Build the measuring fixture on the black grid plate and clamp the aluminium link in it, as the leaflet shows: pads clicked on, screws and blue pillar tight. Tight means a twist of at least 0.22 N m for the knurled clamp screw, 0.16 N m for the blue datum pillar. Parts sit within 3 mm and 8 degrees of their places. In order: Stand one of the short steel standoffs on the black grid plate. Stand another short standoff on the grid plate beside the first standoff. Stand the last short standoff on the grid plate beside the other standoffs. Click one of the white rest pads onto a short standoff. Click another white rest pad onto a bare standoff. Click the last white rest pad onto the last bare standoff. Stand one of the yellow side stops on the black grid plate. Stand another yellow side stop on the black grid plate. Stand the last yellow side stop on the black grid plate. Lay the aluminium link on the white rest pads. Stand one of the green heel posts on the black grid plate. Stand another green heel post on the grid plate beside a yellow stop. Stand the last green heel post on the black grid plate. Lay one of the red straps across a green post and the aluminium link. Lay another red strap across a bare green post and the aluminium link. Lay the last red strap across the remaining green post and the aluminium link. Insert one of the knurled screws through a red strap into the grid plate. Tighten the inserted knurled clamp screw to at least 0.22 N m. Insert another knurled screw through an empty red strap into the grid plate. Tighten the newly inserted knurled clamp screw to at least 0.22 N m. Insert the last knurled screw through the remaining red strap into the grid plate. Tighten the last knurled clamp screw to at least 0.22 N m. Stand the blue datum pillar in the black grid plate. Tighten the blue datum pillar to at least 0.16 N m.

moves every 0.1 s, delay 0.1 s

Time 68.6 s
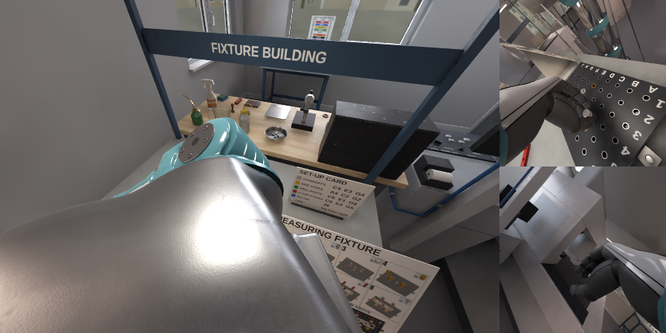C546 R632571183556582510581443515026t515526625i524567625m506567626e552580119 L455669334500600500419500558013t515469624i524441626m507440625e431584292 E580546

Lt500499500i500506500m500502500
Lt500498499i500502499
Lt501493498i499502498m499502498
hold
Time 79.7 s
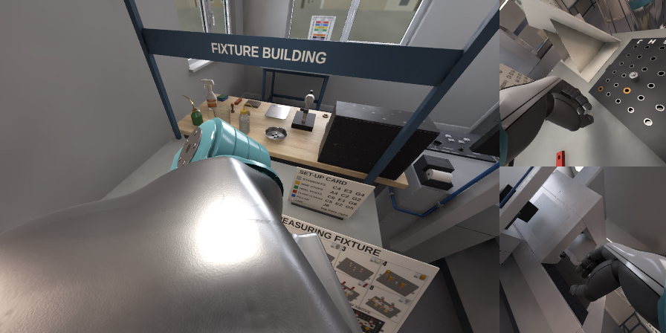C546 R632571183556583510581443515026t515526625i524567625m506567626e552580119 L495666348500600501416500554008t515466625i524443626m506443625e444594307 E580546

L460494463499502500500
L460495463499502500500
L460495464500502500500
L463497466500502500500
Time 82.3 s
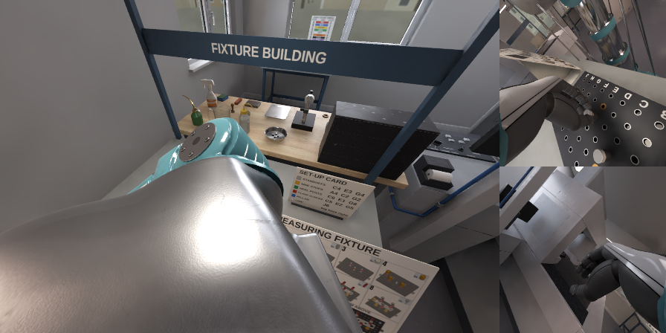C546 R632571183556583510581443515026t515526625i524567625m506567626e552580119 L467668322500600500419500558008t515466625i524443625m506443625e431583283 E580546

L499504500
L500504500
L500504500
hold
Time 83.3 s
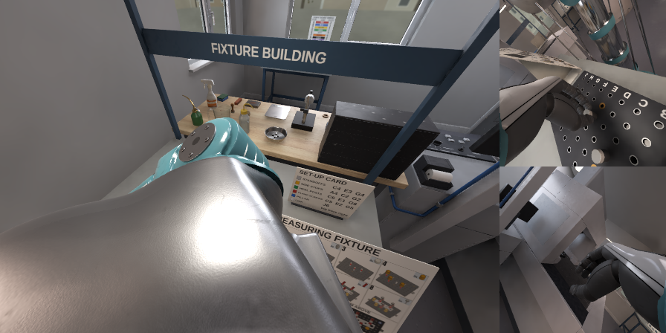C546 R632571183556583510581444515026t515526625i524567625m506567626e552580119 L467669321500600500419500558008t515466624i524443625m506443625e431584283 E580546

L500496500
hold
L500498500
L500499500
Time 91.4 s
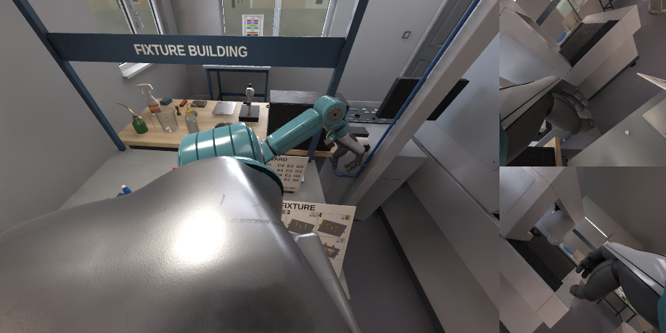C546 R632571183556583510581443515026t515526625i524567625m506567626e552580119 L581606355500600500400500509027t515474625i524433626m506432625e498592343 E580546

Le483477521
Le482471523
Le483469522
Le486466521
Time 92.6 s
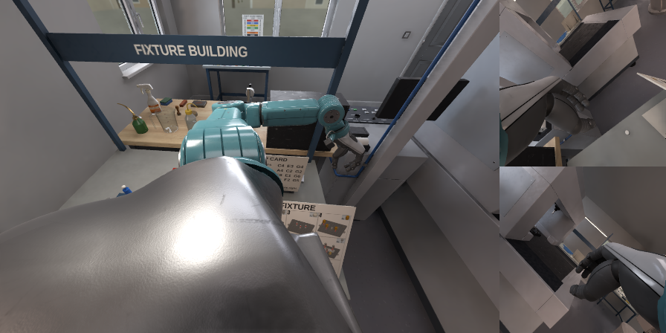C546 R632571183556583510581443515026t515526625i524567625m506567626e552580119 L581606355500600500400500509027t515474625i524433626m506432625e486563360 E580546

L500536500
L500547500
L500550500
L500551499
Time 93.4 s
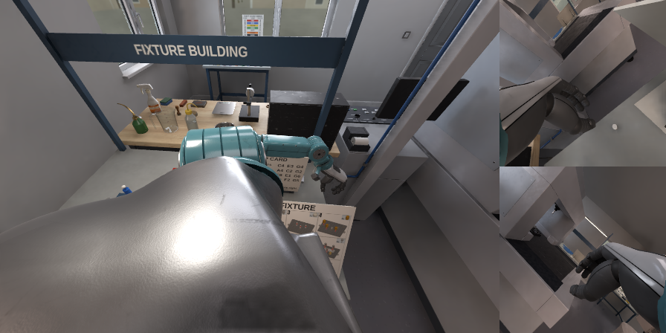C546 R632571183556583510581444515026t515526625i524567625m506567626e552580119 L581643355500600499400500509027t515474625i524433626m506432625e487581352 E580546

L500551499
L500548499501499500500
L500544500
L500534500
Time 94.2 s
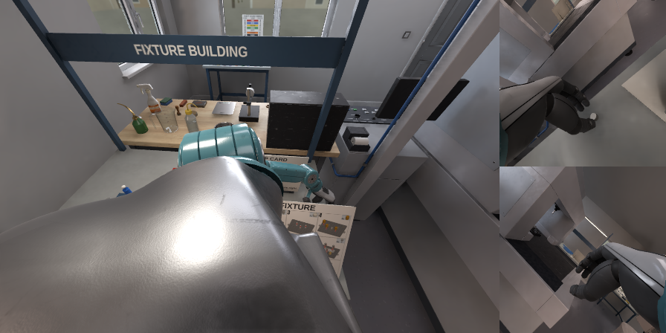C546 R632571183556582510581443515026t515526625i524567625m506567626e552580119 L581673354500600500400500508027t515474625i524433626m506432625e496595341 E580546

hold
hold
L500508500
L500515501
L500516500
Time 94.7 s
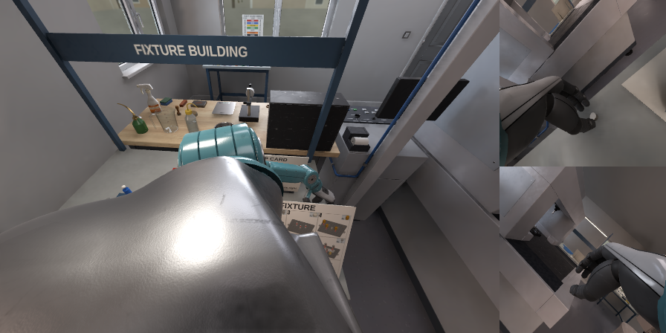C546 R632571183556582510581443515026t515526625i524567625m506567626e552580119 L582674354500600500400500508027t515474625i524433626m506432625e496595340 E580546

L499512500
L500507500
hold
hold
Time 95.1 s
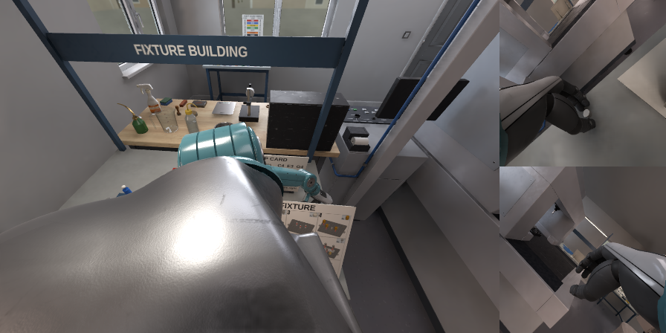C546 R632571183556583510581444515026t515526625i524567625m506567626e552580119 L581680355500600500400500508027t515474625i524433626m506432625e499597338 E580546

Lt500500499
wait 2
L499500500500501500500
hold
L499500500
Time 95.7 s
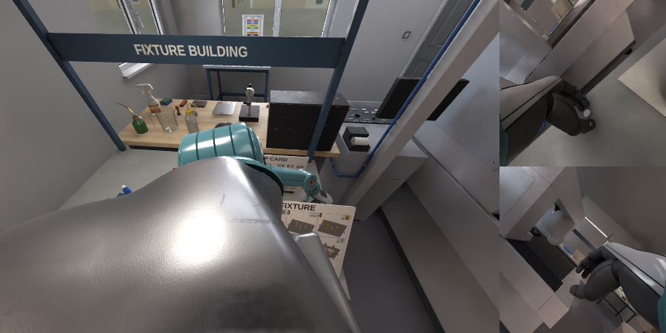C546 R632571183556582510581443515026t515526625i524567625m506567626e552580119 L581680355500600500400500509027t515474624i524433626m506432625e499597338 E580546

hold
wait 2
Lt500496501i500506500m500505500
hold
Lt500496500i500506500m500505500
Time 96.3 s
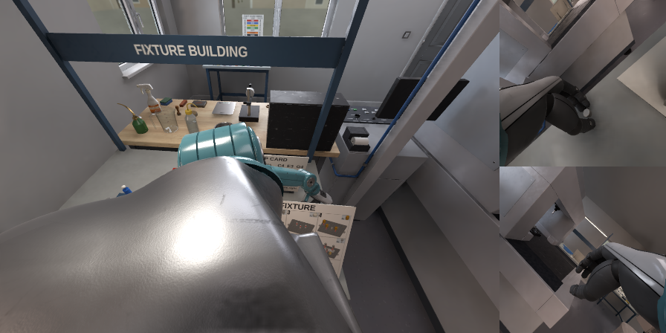C546 R632571183556582510581443515026t515526625i524567625m506567626e552580119 L581680355500600500400500509021t515472625i524437626m506436626e499597338 E580546

Lt500494500i500506500m500506500
Lt500494500i500506500m500505500
Lt500495500i500507500m500506500
Lt500499500i500507500m500506500
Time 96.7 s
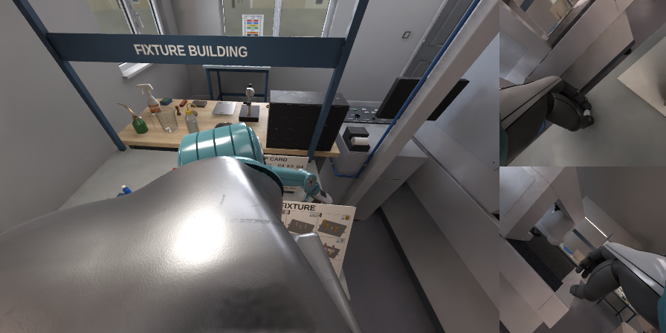C546 R632571183556583510581443515026t515526625i524567625m506567626e552580119 L581679355500600500400500509011t515467625i524442626m506441626e499597338 E580546

Lt500495499i499502499m500502499
Lt501490497i499502498m500502498
hold
L500495500t501489497i499505498m500504498
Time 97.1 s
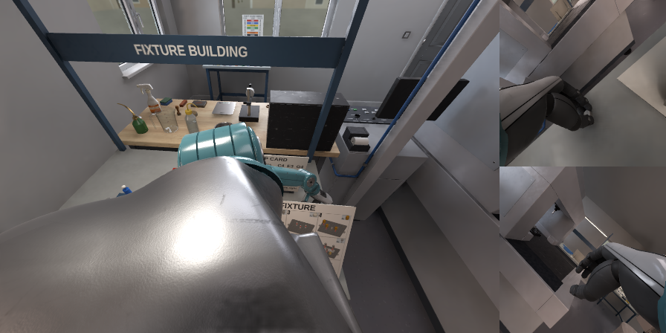C546 R632571183556582510581443515026t515526625i524567625m506567626e552580119 L581680355500600500400500509008t515466625i524443626m506442626e499597338 E580546

L500484500t501491498m500506498
L499471501
L496461500500501500500
L484461501500503500500
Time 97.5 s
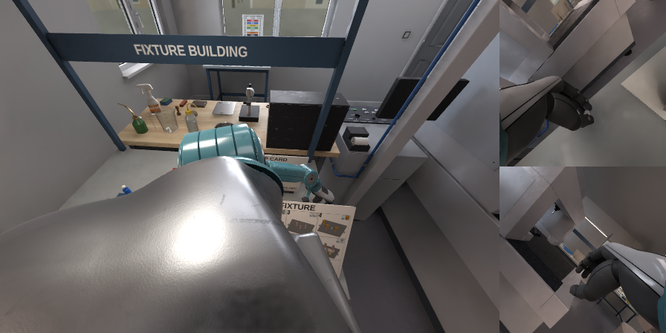C546 R632571183556582510581443515026t515526625i524567625m506567626e552580119 L581671355500600500400500509008t515466625i524444626m507442626e495594341 E580546

L467472502499504500500
L453483502499504500500
L448489501499505500500
L447492501500505500500
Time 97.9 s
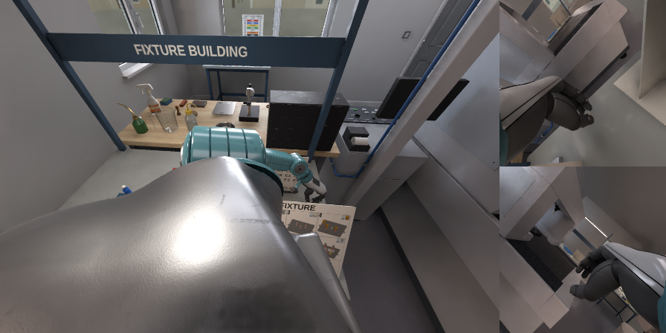C546 R632571183556582510581443515026t515526625i524567625m506567626e552580119 L563659355500600500401500516008t515466625i524444626m507443626e476580351 E580546

L447493502500505500500
L447493502499505500500e465469503
L447493502499505500500e463479494
L446494502500505500500e458489483
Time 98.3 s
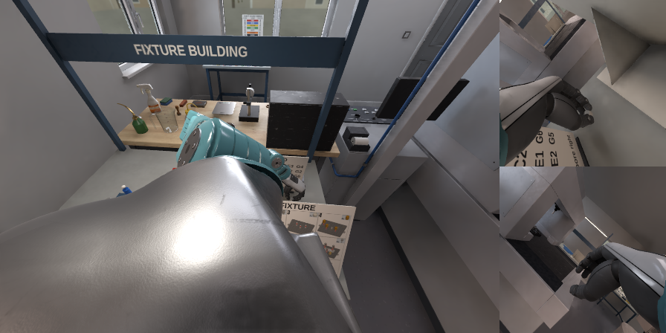C546 R632571183556583510581443515026t515526625i524567625m506567626e552580119 L544656355500600500402500522008t515466625i524444626m507443626e465569353 E580546

L446493503500505501500e454502470
L446493504500504501500e453512459
L445493503500504500500e458516454
L445494503500505500500e465516452
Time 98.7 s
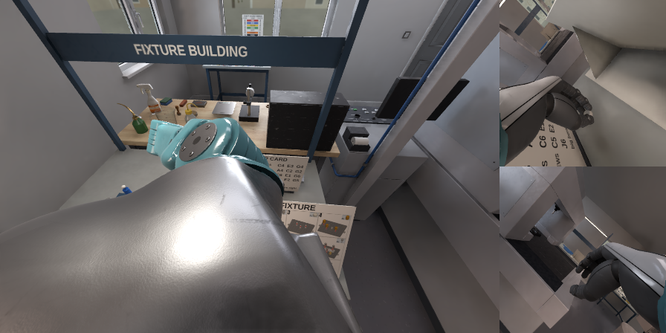C546 R632571183556583510581444515026t515526625i524567625m506567626e552580119 L522653356500600500404500529008t515466625i524444626m507443626e446568341 E580546

L445494502500505500500e473515454
L446494502500504501500e480515456
L445494502500504501500e486514460
L445494502500505500500e491514464
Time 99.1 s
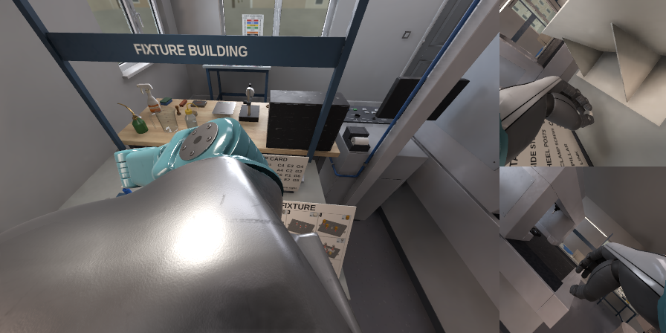C546 R632571183556582510581443515026t515526625i524567625m506567626e552580119 L496649357500600500407500536008t515466625i524444626m507443626e433576318 E580546

L445494502500505500500e496514469
L446494501500505501500e499513474
L446494501499504501500e502512480
L446497497499504500500e503512483
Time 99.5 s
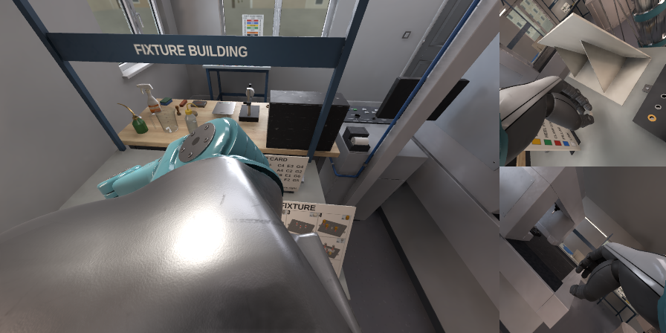C546 R632571183556582510581443515026t515526625i524567625m506567626e552580119 L476647357500600501409500542008t515466625i524444626m507443626e432580308 E580546

L448501491499505500500t501490497i499504499e498503485
L454508480500506501500e493497483
L462515469500506501500
L471521461500505500500
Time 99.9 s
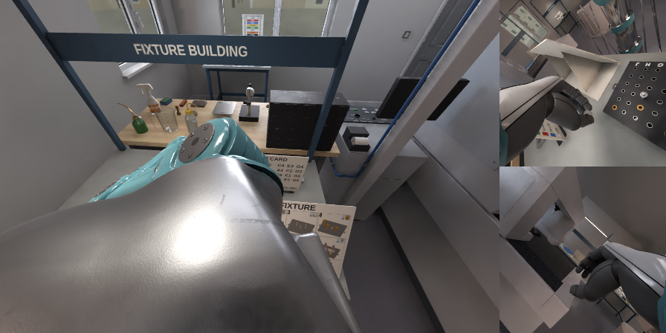C546 R632571183556583510581444515026t515526625i524567625m506567626e552580119 L454649350500600501413500550008t515466625i524444626m507442626e430581298 E580546

L478524457499505500500
L481525458499504500500
L483525460500504500500
L487525468500504501500
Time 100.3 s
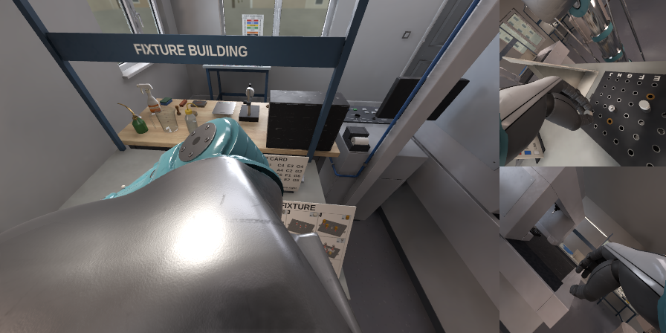C546 R632571183556582510581443515026t515526625i524567625m506567626e552580119 L446659332500600500417500555008t515466625i524444626m507442626e430582286 E580546

L493523482
L497517493
L499509498500500500500
L500503500
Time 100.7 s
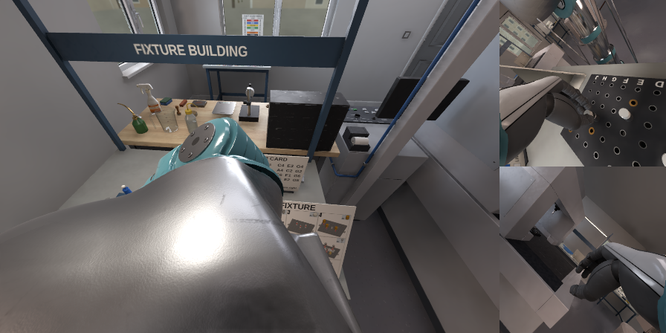C546 R632571183556583510581443515026t515526625i524567625m506567626e552580119 L444666327500600500418500557008t515466625i524444626m507442626e431583284 E580546

hold
hold
hold
L501501499
hold
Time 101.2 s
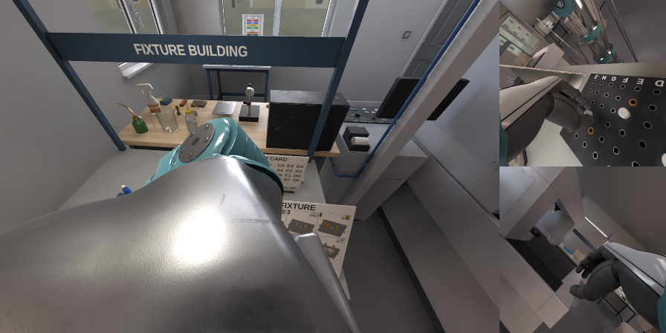C546 R632571183556583510581443515026t515526625i524567625m506567626e552580119 L444666327500600500418500557008t515466625i524444626m507442626e431584284 E580546

L501502499
L501503499
L500503500
L500502500
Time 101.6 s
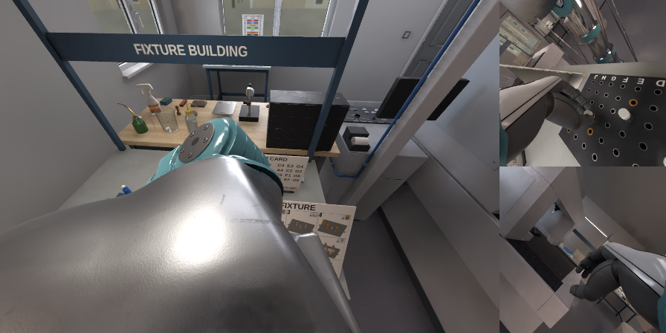C546 R632571183556583510581443515026t515526625i524567625m506567626e552580119 L444667327500600500418500557008t515466625i524444626m507442626e432584284 E580546

L500501500
L500501500
hold
hold
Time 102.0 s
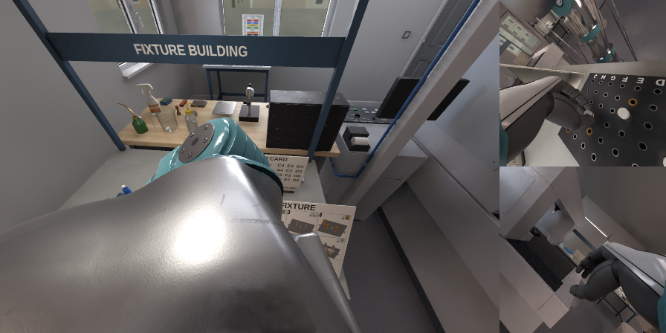C546 R632571183556583510581443515026t515526625i524567625m506567626e552580119 L444668327500600500418500557008t515466625i524444626m507442626e432584284 E580546

hold
L500502500
L501503500
L501504500
L500504500
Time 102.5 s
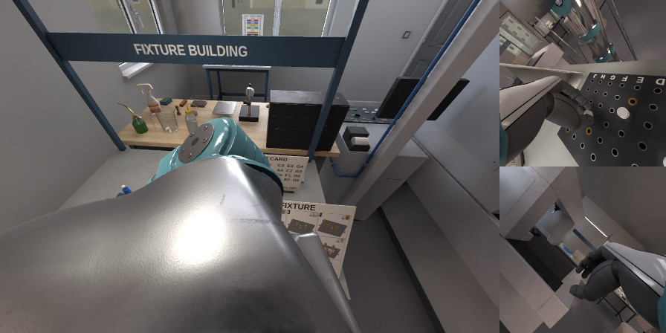C546 R632571183556582510581443515026t515526625i524567625m506567626e552580119 L444669327500600500418500557008t515466625i524444626m507442626e432585285 E580546

L500504500
hold
L501503500
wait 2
L501500500
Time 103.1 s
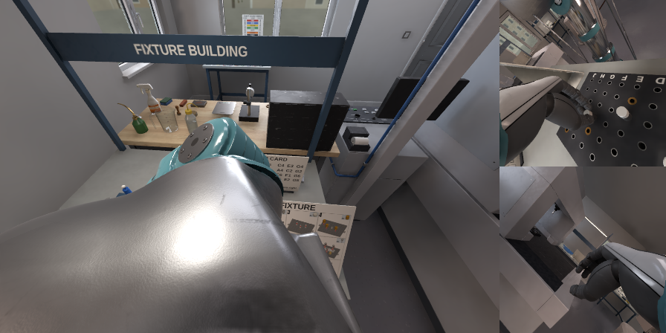C546 R632571183556583510581443515026t515526625i524567625m506567626e552580119 L444669327500600500418500557008t515466625i524444626m507443626e432585285 E580546

L501497500
L500496500
L500496500
L500497500
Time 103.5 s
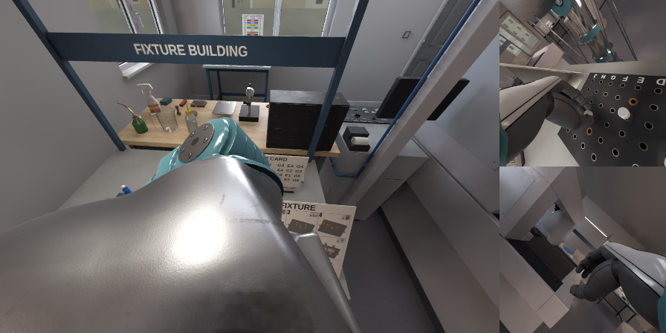C546 R632571183556583510581444515026t515526625i524567625m506567626e552580119 L444668327500600500418500557008t515466625i524444626m507443626e432584284 E580546

L500498500
hold
hold
hold
L500502500
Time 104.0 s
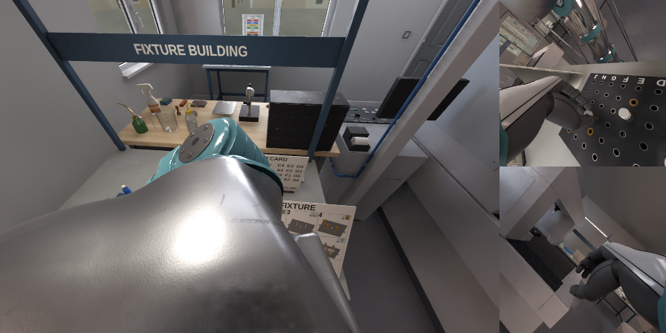C546 R632571183556582510581443515026t515526625i524567625m506567626e552580119 L445667327500600500418500557008t515466625i524444626m507443626e431584284 E580546

L500504500
L500504500
L500503500
hold
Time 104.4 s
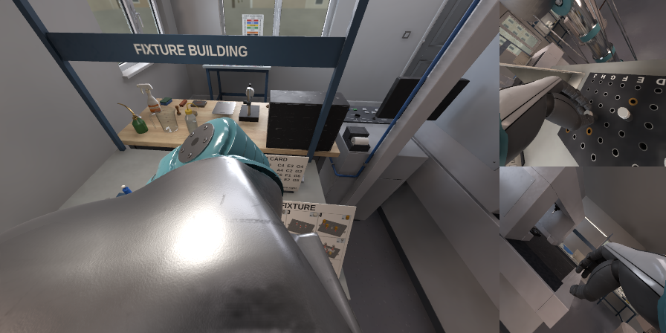C546 R632571183556583510581443515026t515526625i524567625m506567626e552580119 L444669327500600500418500557008t515466625i524444626m507443626e432585285 E580546

hold
Lt501493498i500502499m499504498
Lt500498500i500501500m500501500
Lt500501500i500499500m500499500
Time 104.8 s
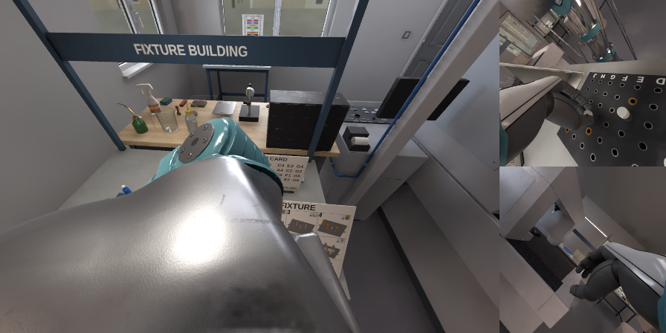C546 R632571183556582510581443515026t515526625i524567625m506567626e552580119 L444669327500600500418500557008t516466625i524444626m507443626e432585285 E580546

Lt500501500m500498500
Lt500501500i500498500m500498500
Lt500502500i500497500m500497500
Lt500505500i500493500m500494500
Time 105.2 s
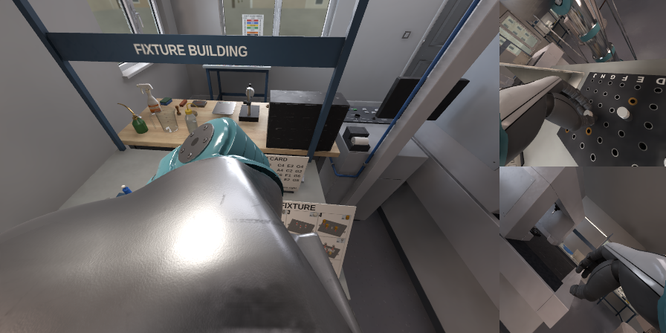C546 R632571183556583510581443515026t515526625i524567625m506567626e552580119 L444669327500600500418500557012t515469625i525442626m507440626e432585285 E580546

Lt500509499i499488499m500490499
Lt500513499i499485499m500486499
Lt500513500i500486500m500487500
Lt500508500i500491500
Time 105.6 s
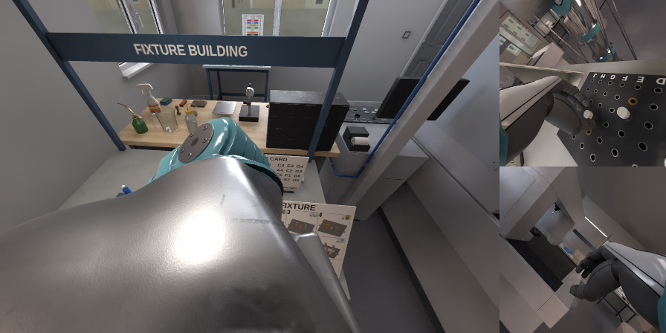C546 R632571183556583510581443515026t515526625i524567625m506567626e552580119 L444669327500600500418500557037t515480624i524428625m507428625e432585285 E580546

hold
hold
hold
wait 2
L500498500
